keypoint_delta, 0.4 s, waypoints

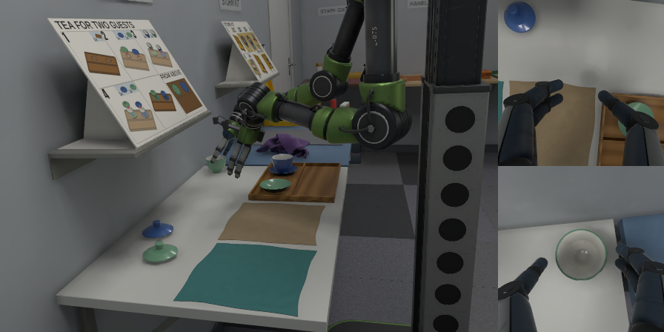R -149 441 1612, -51 85 13, 25 0 97, 101, tips 0 -60 146, 12 59 147, -12 59 147. L -60 378 1222, -37 93 9, 25 0 97, 51, tips 0 34 145, 12 -34 147, -12 -34 147. Base. Camera 511, -2 29 96, 100 7 0

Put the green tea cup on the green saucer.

R489519503498500498501498506t500499500i500500500m500501500 L500500500501500504499500495t500500500i500500500m500500499 B500500500
